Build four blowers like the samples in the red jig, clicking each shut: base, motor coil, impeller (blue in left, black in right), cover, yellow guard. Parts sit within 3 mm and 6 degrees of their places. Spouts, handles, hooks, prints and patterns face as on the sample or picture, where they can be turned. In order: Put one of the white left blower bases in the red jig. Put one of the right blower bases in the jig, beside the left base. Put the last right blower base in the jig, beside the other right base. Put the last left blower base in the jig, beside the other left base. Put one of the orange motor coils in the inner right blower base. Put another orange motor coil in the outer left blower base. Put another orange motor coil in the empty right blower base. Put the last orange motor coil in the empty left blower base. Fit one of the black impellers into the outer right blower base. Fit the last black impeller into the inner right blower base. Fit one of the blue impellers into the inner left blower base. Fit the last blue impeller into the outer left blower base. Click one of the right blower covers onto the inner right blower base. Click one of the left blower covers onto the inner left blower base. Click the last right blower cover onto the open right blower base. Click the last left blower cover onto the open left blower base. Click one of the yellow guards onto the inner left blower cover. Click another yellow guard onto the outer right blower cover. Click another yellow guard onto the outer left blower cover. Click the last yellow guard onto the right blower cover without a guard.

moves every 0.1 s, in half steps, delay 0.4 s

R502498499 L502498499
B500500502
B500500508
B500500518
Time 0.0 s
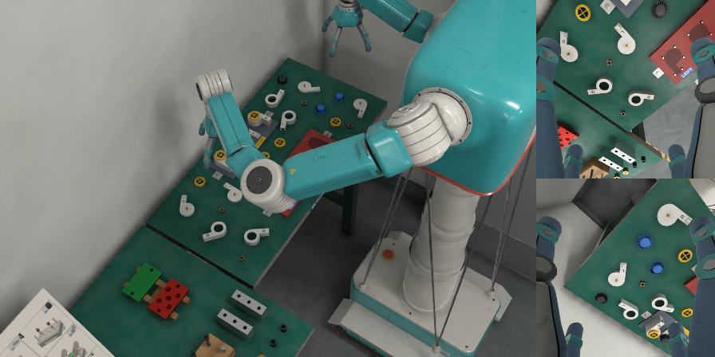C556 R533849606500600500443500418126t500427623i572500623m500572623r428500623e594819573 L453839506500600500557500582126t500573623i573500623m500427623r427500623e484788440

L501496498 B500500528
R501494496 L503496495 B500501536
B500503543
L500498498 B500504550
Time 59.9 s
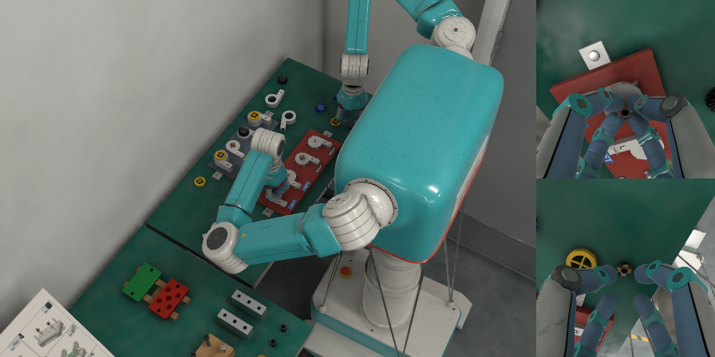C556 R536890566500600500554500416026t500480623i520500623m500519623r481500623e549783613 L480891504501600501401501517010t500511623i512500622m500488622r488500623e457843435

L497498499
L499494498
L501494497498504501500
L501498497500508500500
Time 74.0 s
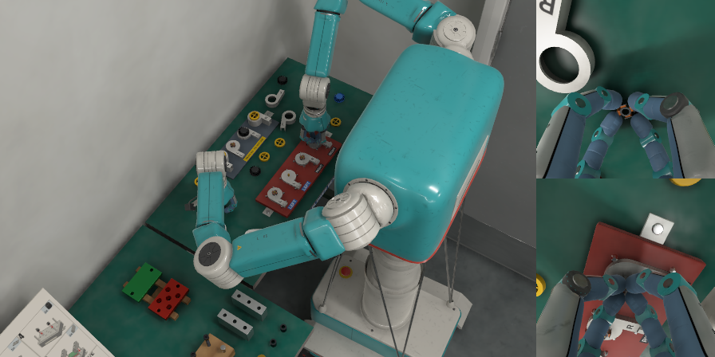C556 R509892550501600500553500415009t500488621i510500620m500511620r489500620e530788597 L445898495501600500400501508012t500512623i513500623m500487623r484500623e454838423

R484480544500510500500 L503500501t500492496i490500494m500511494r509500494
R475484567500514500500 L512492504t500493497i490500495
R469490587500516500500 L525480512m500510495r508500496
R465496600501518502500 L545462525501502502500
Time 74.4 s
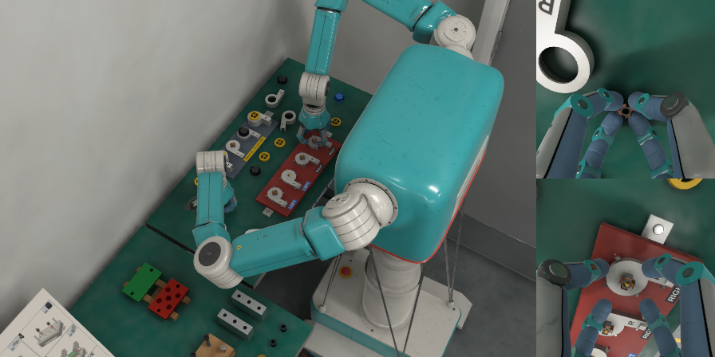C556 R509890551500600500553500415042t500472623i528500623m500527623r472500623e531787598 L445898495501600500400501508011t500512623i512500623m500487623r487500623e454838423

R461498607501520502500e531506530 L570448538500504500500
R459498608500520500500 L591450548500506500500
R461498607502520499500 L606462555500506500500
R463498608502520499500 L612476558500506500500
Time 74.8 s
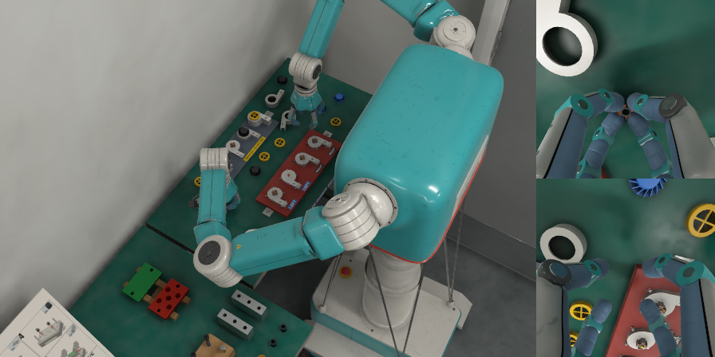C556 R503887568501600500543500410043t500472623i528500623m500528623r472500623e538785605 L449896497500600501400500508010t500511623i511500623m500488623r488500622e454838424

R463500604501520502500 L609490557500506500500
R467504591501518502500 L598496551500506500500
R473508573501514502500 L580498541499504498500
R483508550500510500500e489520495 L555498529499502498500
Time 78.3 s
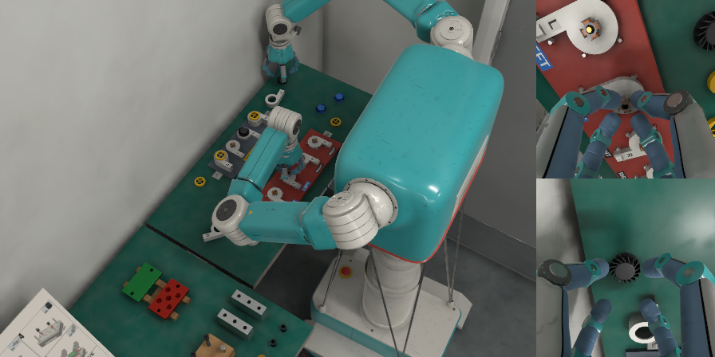C556 R486890613501600501515500401043t500472623i528500623m500528623r472500623e546796613 L491890520500600500401500517017t500515623i515500623m500484623r484500623e462843453

R502498499 L502500499t500495500i495500500m500505500r504500500
R502502499 Lt500496498i494500498m500506498r505500498
R503510501 Lt500499500i498500500m500502500r503500500
R501516502 L502500499i499500500
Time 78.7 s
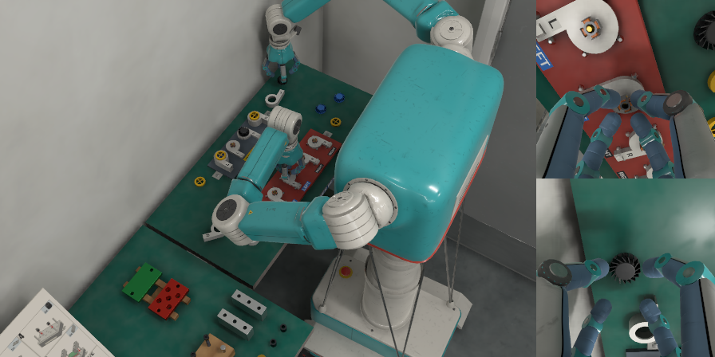C556 R486890613501600501515500401043t500472623i528500623m500528623r472500623e546796613 L491890520500600500401500517015t500514624i515500623m500486624r485500623e462843453

R501520502 L502504499
R503522501 L502506499m500499500
R503520501 L500510500t500500499
R500512500 L499514498
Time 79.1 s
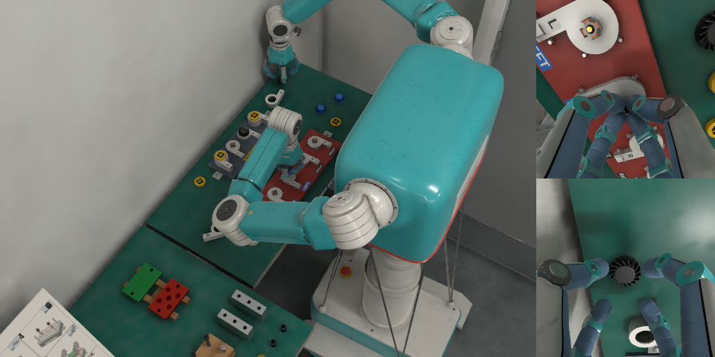C556 R486892613501600500515500401043t500472623i528500623m500528623r472500623e545797613 L491890520500600500401500517006t500510623i510500623m500491623r490500623e462843453

R499504498 L501516497m500499501
L501516497
R502498499 L501516497m500498501
L499516498500500500500t500499500
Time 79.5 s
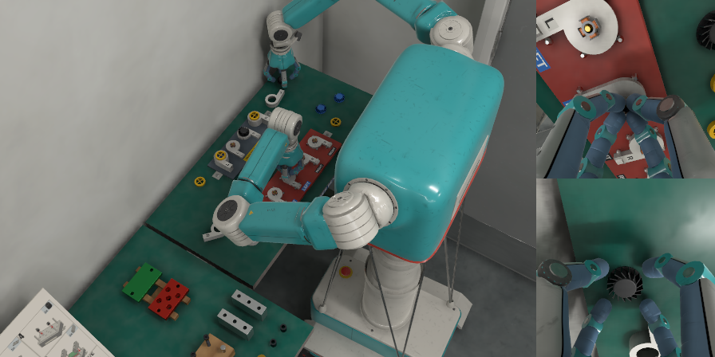C556 R486897614501600501515500401043t500472623i528500623m500528623r472500623e545801612 L491891520500600500402500517006t500510623i510500623m500491623r490500623e462843453

Lm500497502
hold
Lm500497503
Rt500504500i496500500m500496500r505500500 Lt500504500i505500500m500491503r495500500
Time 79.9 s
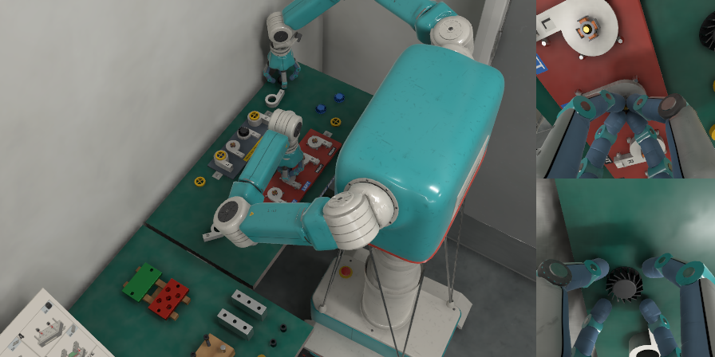C556 R486897613500600501515501401043t500472623i528500623m500528623r472500623e544801612 L491892520500600501402500517006t500511623i510500623m500491622r490500623e463844453

R500500500t500511500i489500500m500489500r511500500 L499506498t500514500i515500500m500481502r484500499
Rt500503500i496500499m500496499r504500499 L499496498t500521500i523500500m500473502r477500499
Rt500509496i485500494m500486494r515500494 L502490499t500515500i516500500m500477501r483500500
Rt500517492i475500487m500475487r525500487 L503486501t500506500i507500500m500493500r493500501
Rt500521489i470500482m500470482r531500481 L495486503500498500500t500499500m500502500r500500501
Rm500472483 L483484504500494500500i499500500
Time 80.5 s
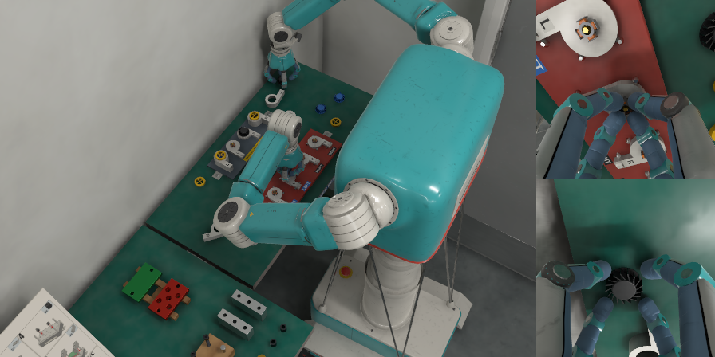C556 R486897613500600501515501401035t500476623i525500623m500524623r476500624e544801612 L491893520501600501402501517015t500515623i515500623m500487622r486500623e463844453

R500498500 L467476508500488500500t500499500m500503500
R501496497r529500482 L454470514500482500500
R506488487500504500500 L441476520501476502500
R511478473500508500500 L434490520501474502500
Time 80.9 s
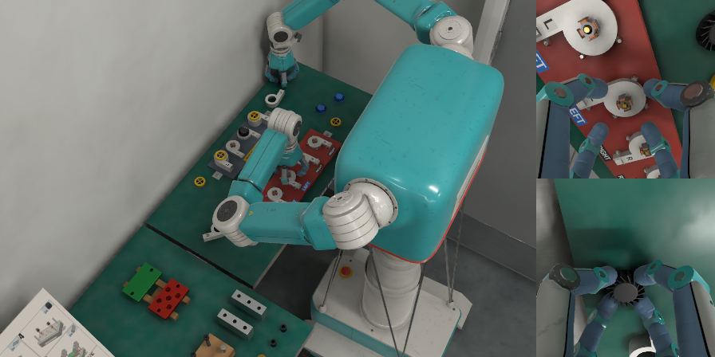C556 R486897613500600501515500401024t500481622i519500622m500518621r481500622e545801612 L490891520501600501401501517047t500529623i529500623m500469624r471500623e462843453

R520460451500512500500e504452502 L434506517500476500500e496492501
R528446426500518500500e503434498 L445518515500480500500e502502503
R536450402498526501500e499434491 L465518509500486500500
R543460388498530501500e491440482 L482512505501492502500
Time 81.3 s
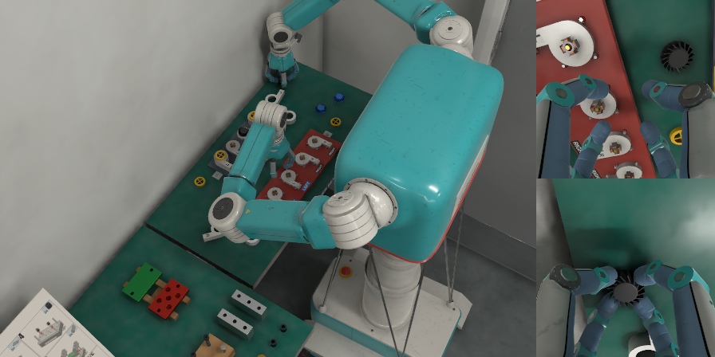C556 R487896612501600500513500401024t500481622i519500622m500518621r482500622e545799613 L478886524500600501400500501043t500528623i528500623m500471624r472500623e460839454

R546474381500534500500 L492504503501496502500
R546488377499534498500
R545496379499534498500
R545498382499532498500e455482450
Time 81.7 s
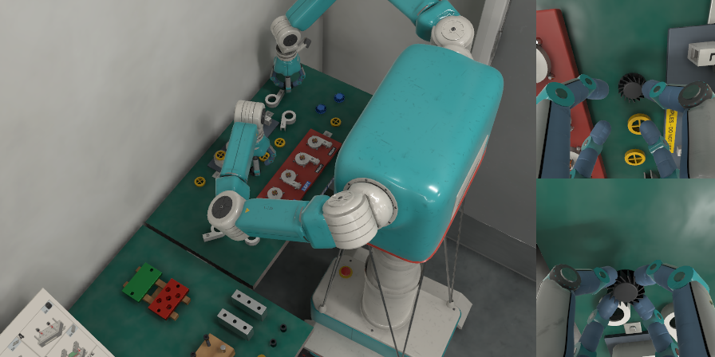C556 R492888597500600500500500400024t500481622i519500622m500518621r482500622e545788612 L468889527501600500401501488043t500528623i528500623m500472624r472500623e460839454

R540498397497528499500
R533498416498524501500
R524498441500518500500
R515498464499512498500
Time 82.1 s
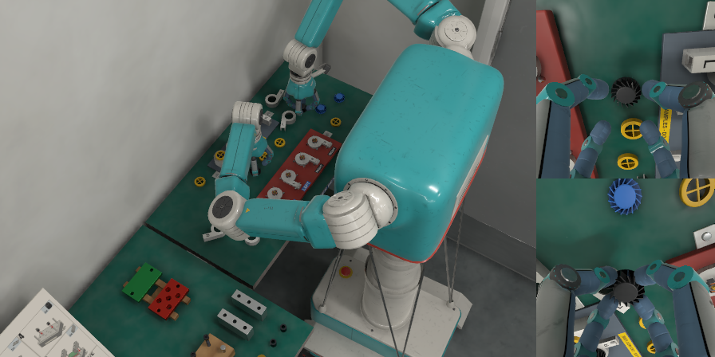C556 R502885571500600501476501403024t500481622i519500622m500518621r482500622e539780604 L467890527500600501401500487043t500528623i528500623m500472624r472500623e460839454

R507496481
hold
hold
hold
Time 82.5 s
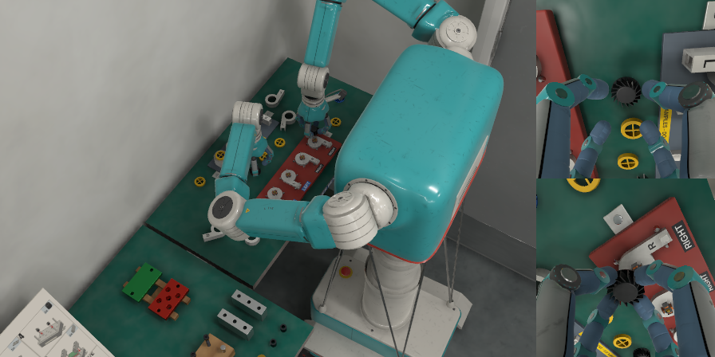C556 R509885552500600500459500409024t500481622i519500622m500518621r482500622e531779595 L467890527500600501401500487043t500528623i528500623m500472624r472500623e460839454

R501502502 L500504500
R501508502 L501510502
R500514500 L503518501
R502520499 L503522501
R502520499 L502522499
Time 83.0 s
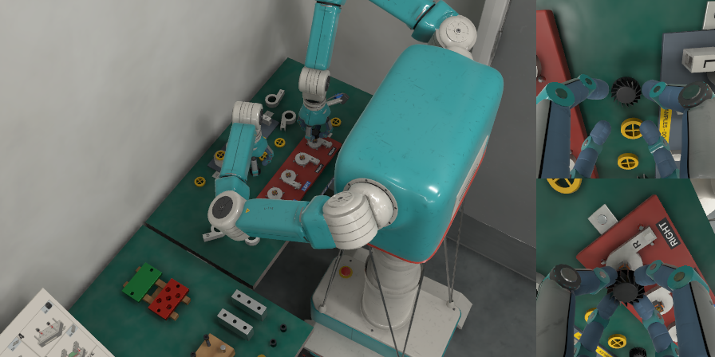C556 R509885550501600500457500410024t500481622i519500622m500518621r482500622e531779595 L467890527500600501401500487043t500528623i528500623m500472624r472500623e460840454

R503516501 L500520500
R502512499 L500512500
R502510499 L502504499
hold
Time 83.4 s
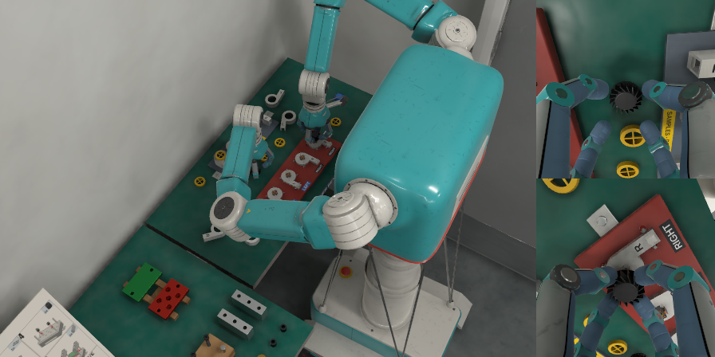C556 R509889550501600500457500410024t500481622i519500622m500518621r482500622e529783594 L467895527500600501401500487043t500528623i528500623m500472624r472500623e461842455

hold
hold
hold
R500498500
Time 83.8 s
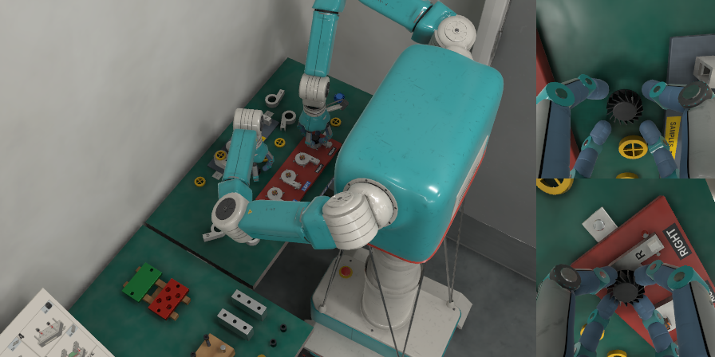C556 R509892550501600500457500410024t500481622i519500622m500518621r482500622e529785594 L467898528500600501401500487043t500528623i528500623m500472624r472500623e462842455

hold
R502502499
R502508499
R502514499e492510491
R503516501
R503520501
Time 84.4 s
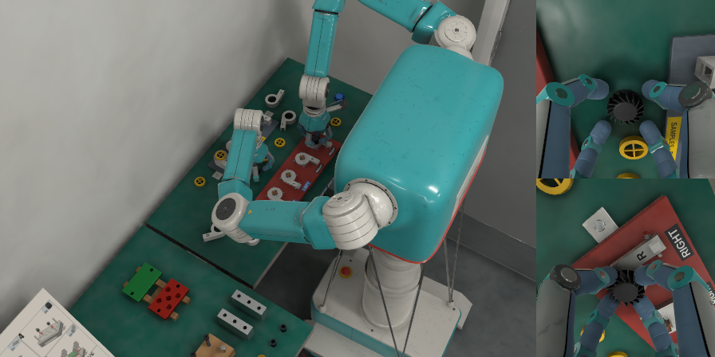C556 R509892550501600500457500410024t500481622i519500622m500518621r482500622e529785594 L467898528500600501401500487043t500528623i528500623m500472624r472500623e462842455

R503524501
R503524501
hold
hold
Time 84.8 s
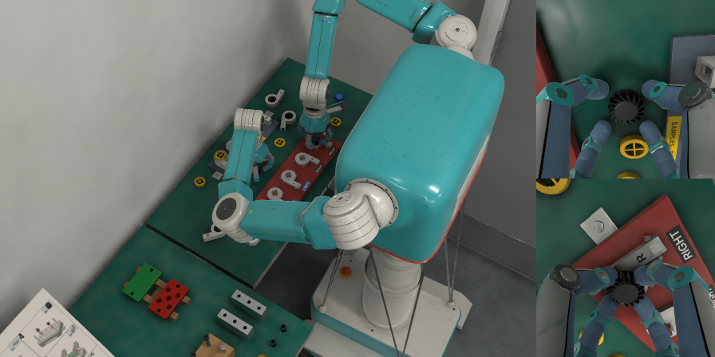C556 R509893550500600500457500410024t500481622i519500621m500518621r482500622e528785593 L467897527500600501401500487043t500528623i528500623m500472624r472500623e462842455

R504528502t500527481i462500469m500462470r538500469
R504530502t500531476i458500461m500458462r542500461
R504530502t500531476i457500461m500458461r542500460
Rr542500461
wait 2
R503518501t500518491i474500485m500474485r526500485 L498500501t500491500i492500500m500509500r509500500
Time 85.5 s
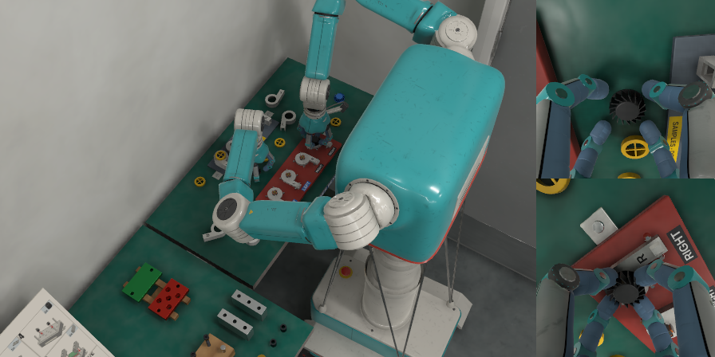C556 R509894550500600500457500410023t500482620i519500621m500518621r482500621e528786593 L468897527500600501401500487043t500528623i528500623m500472624r472500623e462842455

R503506501t500500501i499500500m500499500r501500500 L498502501t500489500i489500500m500512500r511500500
R503500501t500499500i501500500m500501500r499500500 Lt500497499i496500499m500505498r504500499
R502494499t500498500i502500500m500502500r498500500 Lt500490495i486500494m500516493r515500493
Rt500497499i502500500m500502500r498500500 Lt500483491i477500487m500525486r525500486
R502494499i502500500m500502500r498500500 L502498499t500478488i471500482m500531481r530500481
R502492499t500498500 Lt500480489i472500483r529500482
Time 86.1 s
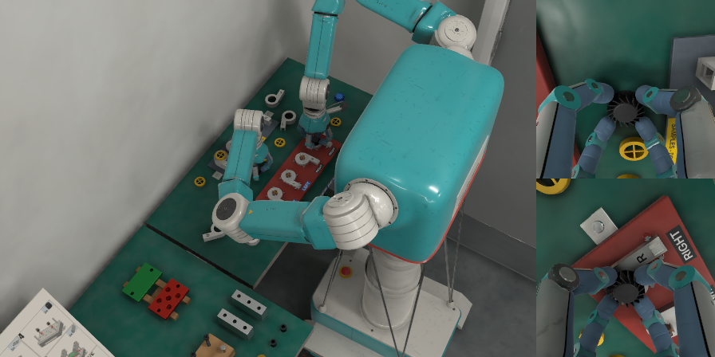C556 R509893550501600500457500410026t500480622i520500622m500519622r481500621e528786593 L467898527500600501401500487028t500520623i521500623m500479624r479500624e462842455

R500486500i503500500m500504500r496500500 L503498501
R502476503t500497502i504500501m500505501r495500501 L511490502500504500500m500529482
R505472508t500496502i505500501m500505501r495500501 L525478505500512500500
R515478526500504500500t500496501r496500501 L549460509500524500500
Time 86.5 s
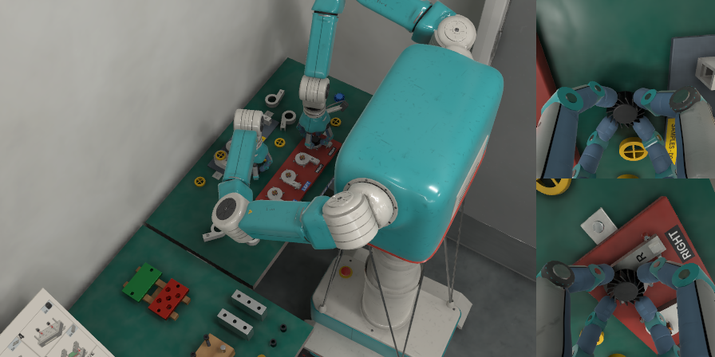C556 R509892550501600500457500410032t500477621i523500622m500522622r478500622e528785594 L467898528500600501401500487024t500518622i519500621m500481622r481500622e462842455

R525486548500508500500m500502501 L570448512500534500500
R535492575501512502500m500502501e549482549 L589450518500544500500
R545496597501516502500t500499500e575494570 L601458522500550500500
R551498610500518500500e604512589 L594474519500548500500
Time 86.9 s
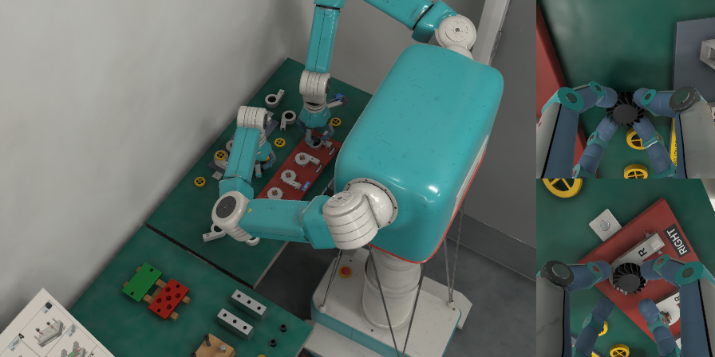C556 R511888553501600500456500410041t500473623i527500622m500527622r473500622e531781597 L473894529500600501400500496024t500518622i519500621m500481622r482500622e462841456

R554502615500520500500e619522587 L579490515500540500500
R547506603502518499500e613524569 L554496510500526500500
R539508585502514499500e589522544 L532498505500516500500
R529508558502510499500e552510521 L516498502
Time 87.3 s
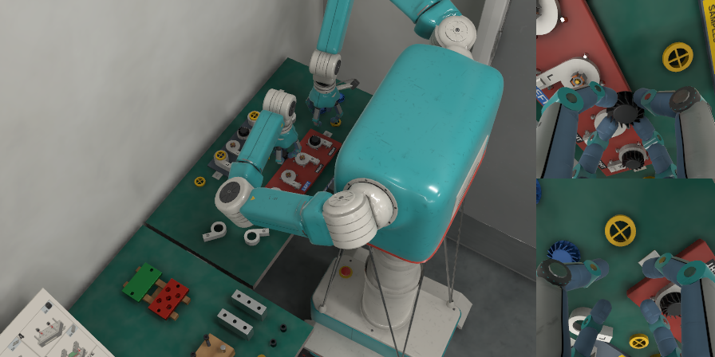C556 R518887570500600500448500415044t500472623i528500623m500529623r472500623e542779606 L490886532500600501404500527024t500518622i519500621m500481622r482500622e464838463

R518506534
R505502516500502500500
hold
hold
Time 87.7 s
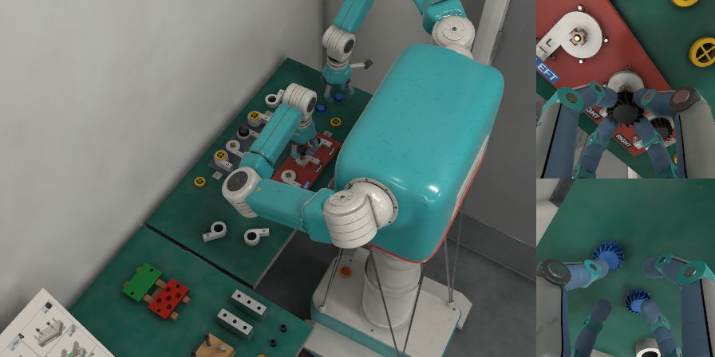C556 R528889591501600500437500422044t500471623i528500623m500529623r472500623e565784622 L501885534500600501410500544024t500518622i519500621m500481622r482500622e468838469

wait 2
R502502499t500499500m500499499 L500502500
R503510498t500503500i495500499m500493498r506500499 L500508500
R503518498t500501501i500500501m500499500r500500501 L500514500
R502522499t500505499i492500498m500492498r508500498 L500518500
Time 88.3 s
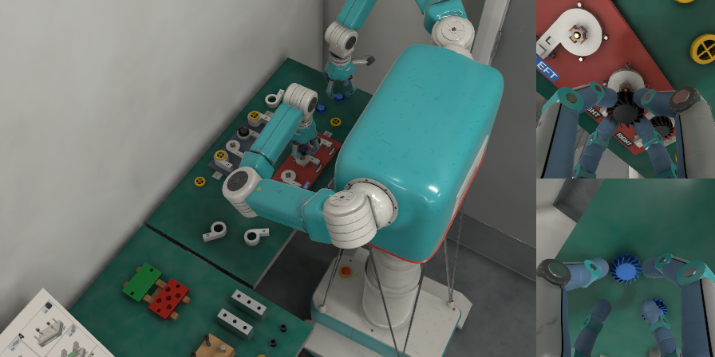C556 R529890594501600500436500423044t500471623i528500623m500529623r472500623e569784623 L501885534500600501410500544024t500518622i519500621m500481622r482500622e468838469

R502522499t500499501i502500501m500503501r498500501 L503518501
R502520499m500503501 L503514501
R502512499t500498500 L502512499
R500504500r498500500 L501510497
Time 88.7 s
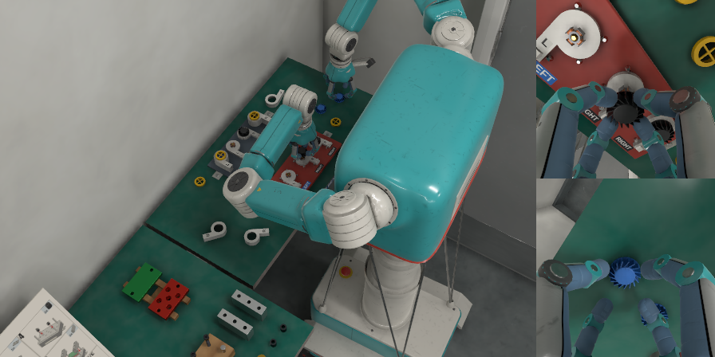C556 R529892594501600500436500423039t500473623i526500622m500525622r474500623e568786623 L501887535500600501410500544024t500518622i519500621m500481622r482500622e468839469

hold
L500500500
hold
hold
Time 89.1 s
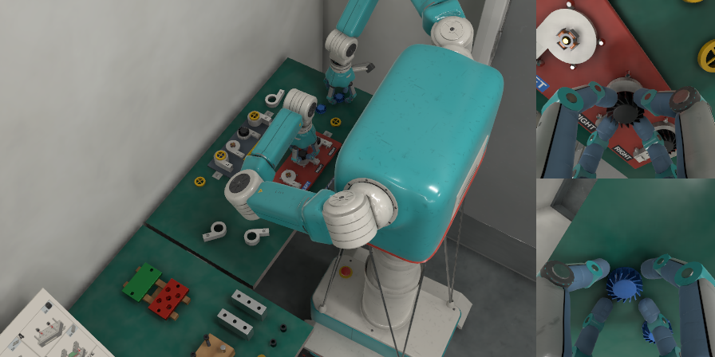C556 R529897594501600500436500423041t500472623i527500623m500527623r473500623e566789623 L501891535501600501410500544024t500518622i519500621m500481622r482500622e469840469

L502502499
L502508499
L502514499
L501518497
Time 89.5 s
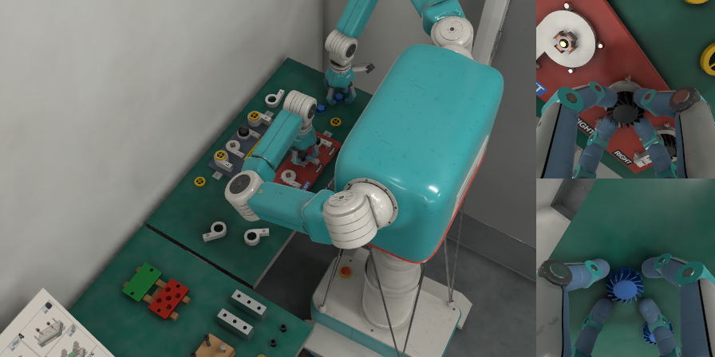C556 R529897594501600500436500423042t500472623i528500623m500527623r473500623e566789623 L501892535500600501410500544024t500518622i519500621m500481622r482500622e469841469

L501522497r528500483
L501526497
hold
L501526497497500499500
